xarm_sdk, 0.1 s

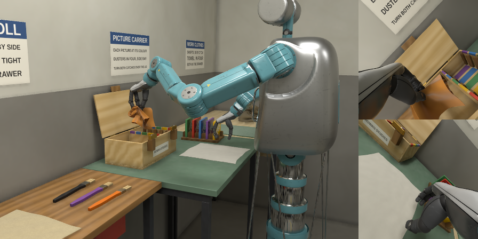R 372 -240 55, 0 0 -100, 100 -3 0, 53, tips 15 13 124, 21 81 125, 4 81 125. L 629 167 237, 9 0 -100, -99 6 -9, 1, tips 11 -34 125, 21 -48 125, 5 -52 126. Base. Camera -145 1436 465, 41 -89 -18, -91 -42 1
right.set_servo_cartesian([372.1, -240.5, 54.7, 179.8, 0.2, 88.5])
right.set_gripper_position(471)
right.move_thumb(15.1, 12.9, 124.1)
right.move_index(20.9, 80.9, 125.5)
right.move_middle(3.9, 81.3, 125.4)
left.set_servo_cartesian([628.8, 167.4, 237.1, -174.7, 0.3, -93.4])
left.set_gripper_position(12)
left.move_thumb(11.5, -33.6, 125.1)
left.move_index(21.1, -48.4, 125.0)
left.move_middle(5.2, -51.6, 125.9)
base.move(0.0, 0.0, 0.0)

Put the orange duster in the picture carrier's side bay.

right.set_servo_cartesian([372.0, -240.4, 54.7, 179.8, 0.2, 88.5])
right.set_gripper_position(472)
right.move_thumb(15.2, 13.1, 124.1)
right.move_index(20.8, 80.6, 125.4)
right.move_middle(3.8, 80.8, 125.3)
left.set_servo_cartesian([642.5, 169.1, 232.1, -174.1, 0.1, -89.9])
left.set_gripper_position(0)
left.move_thumb(18.8, -68.5, 109.7)
left.move_index(18.3, -27.3, 114.3)
left.move_middle(5.0, -39.9, 119.4)
base.move(-0.2, 0.0, 0.0)
